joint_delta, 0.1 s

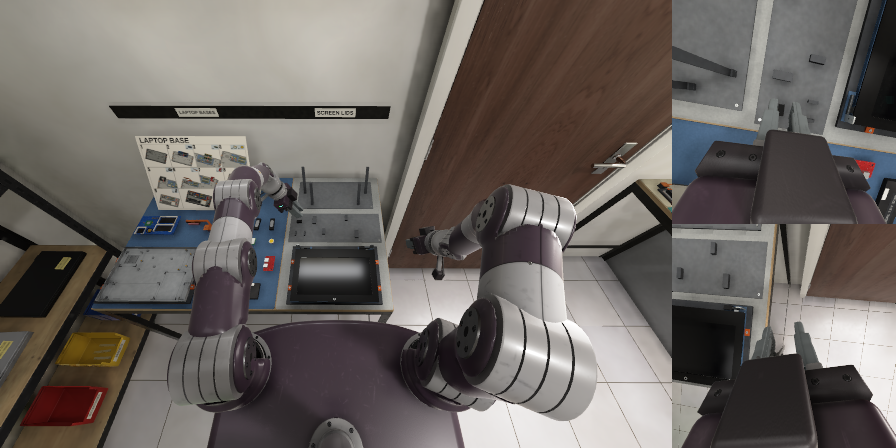R joints 22 -3 76 87 -69 -20 35, 434 -260 140, 52 14 -84, 26 -97 0, 30. L joints 6 83 -3 50 -149 -57 67, 614 147 69, 1 -43 -90, -100 -2 -1, 19. Torso joints 782. Base. Head 0 55. Camera 16 0 844, 57 0 -82, 0 -100 0

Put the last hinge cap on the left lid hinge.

L500504500497501502502500 B500500500
